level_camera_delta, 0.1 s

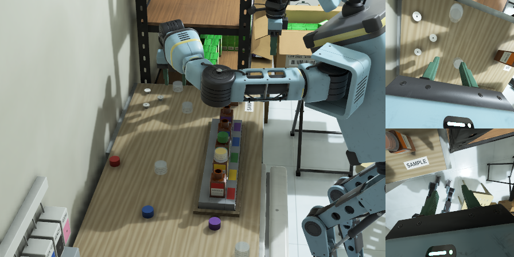R 281 922 1918, 1 100 0, 11 0 99, 56. L -69 981 1783, 2 98 20, 100 -1 -7, 49. Base. Camera 1102, 0 55 83, 100 1 0

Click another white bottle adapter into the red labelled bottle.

R500500500 L455516543506454503496 B500500500
